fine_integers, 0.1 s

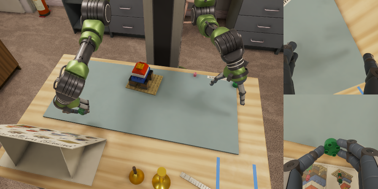R 680 -219 89, -27 4 -96, -36 92 14, 21, tips 0 -19 144, 12 20 146, -12 19 146. L 459 380 95, 0 0 -100, 60 80 0, 126, tips 0 76 146, 12 -74 147, -12 -74 147. Base. Camera 1065 198 816, -57 -20 -80, -24 97 -6
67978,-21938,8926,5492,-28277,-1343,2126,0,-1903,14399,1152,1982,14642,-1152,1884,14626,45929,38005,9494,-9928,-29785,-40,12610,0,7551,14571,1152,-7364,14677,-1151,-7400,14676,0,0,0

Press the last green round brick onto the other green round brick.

67988,-21923,8958,5508,-28300,-1342,671,0,1005,12896,1151,-809,13347,-1152,-646,13493,45936,38002,9509,-9938,-29812,-62,12610,0,7544,14576,1152,-7404,14678,-1151,-7394,14706,-3,-1,-1
